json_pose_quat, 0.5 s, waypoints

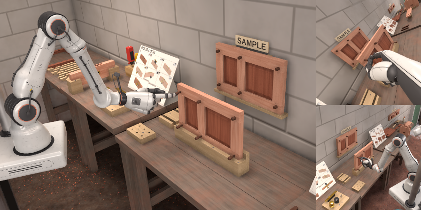R 663 220 266, 69 66 -29, 66 -74 -11, 0, tips 46 111 134, 41 156 172, 8 57 91, -14 54 83, -31 53 77. Base. Camera 367 -1382 1044, 16 87 -46, 97 -23 -10
{"arm": {"position": [0.663, 0.220, 0.266], "rotation": [0.254, -0.761, -0.256, -0.540], "gripper": 0.000, "thumb": [0.046, 0.111, 0.134], "index": [0.041, 0.156, 0.172], "middle": [0.008, 0.057, 0.091], "ring": [-0.014, 0.054, 0.083], "little": [-0.031, 0.053, 0.077]}, "base": [0.000, 0.000, 0.000]}

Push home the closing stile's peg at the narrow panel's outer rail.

{"arm": {"position": [0.687, 0.238, 0.269], "rotation": [0.256, -0.760, -0.257, -0.539], "thumb": [0.047, 0.111, 0.134], "ring": [-0.014, 0.053, 0.084]}}
